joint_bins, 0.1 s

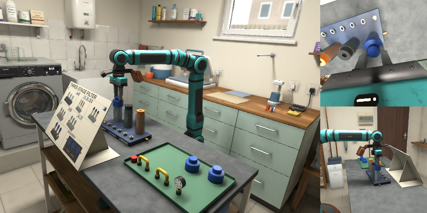R joints -24 1 90 0 89 167, 618 249 1040, 0 0 -100, 61 -79 0, 34. Base. Camera 528 1410 1378, -13 -94 -31, -99 11 7

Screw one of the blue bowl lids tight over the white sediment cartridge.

128 128 128 128 128 128 108 128 128 128
